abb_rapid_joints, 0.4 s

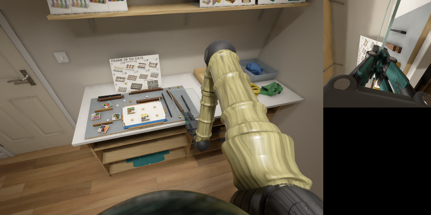R joints 102 27 -7 118 -18 107 -90, 657 -462 941, 98 -18 1, 2 6 -100, 4. Torso joints 798. Base. Head -24 44. Camera 126 -34 1650, 66 -29 -70, -41 -91 0
MoveAbsJ [102.5,27.0,-6.9,118.2,-18.2,107.0,-90.4], vmax, fine, tool0;
g_MoveTo 3.9;
Set_torso [798.0];
Set_base [0.0,0.0,0.0];
Set_head [-23.9,44.2];

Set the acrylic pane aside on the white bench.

MoveAbsJ [101.6,32.1,-14.3,114.2,-23.8,107.7,-84.5], vmax, fine, tool0;
g_MoveTo 0.3;
Set_head [-23.8,44.2];
